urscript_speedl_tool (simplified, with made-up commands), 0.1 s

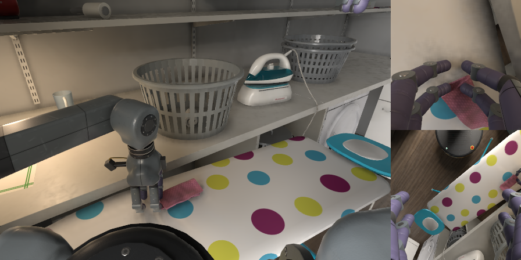R 319 -1 379, 0 100 0, -98 0 19, 151, tips 22 -87 176, 22 87 176, -22 87 176, -22 -87 176. L -128 483 491, 0 99 13, -4 -13 99, 16, tips 22 17 176, 22 -18 176, -22 -17 175, -22 18 176. Camera 464, 0 47 88, 100 1 0

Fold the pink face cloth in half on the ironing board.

right: speedl(in_tool([0.000, 0.000, 0.000, 0.00, 0.00, 0.00]), a=5)
right: rq_move(0)
right: set_thumb([0.000, 0.000, 0.000])
right: set_index([0.000, 0.000, 0.000])
right: set_middle([0.000, 0.000, 0.000])
right: set_ring([0.000, 0.000, 0.000])
left: speedl(in_tool([0.000, 0.000, 0.000, 0.00, 0.00, 0.00]), a=5)
left: rq_move(213)
left: set_thumb([0.000, 0.039, 0.000])
left: set_index([0.000, -0.038, 0.004])
left: set_middle([0.000, -0.050, 0.000])
left: set_ring([0.000, 0.050, 0.000])
